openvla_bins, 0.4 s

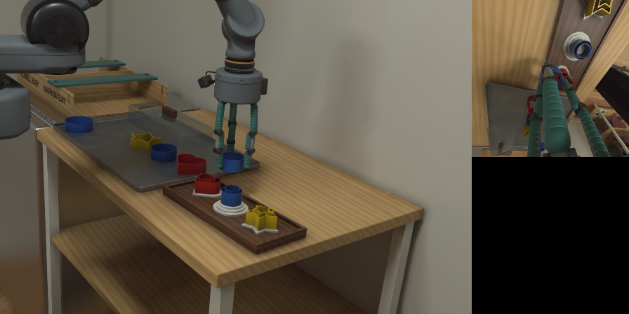R -8 4 1315, -7 94 34, 13 35 -93, 54. Camera 1397, 8 -94 -34

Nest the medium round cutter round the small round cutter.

131 146 70 128 128 128 96
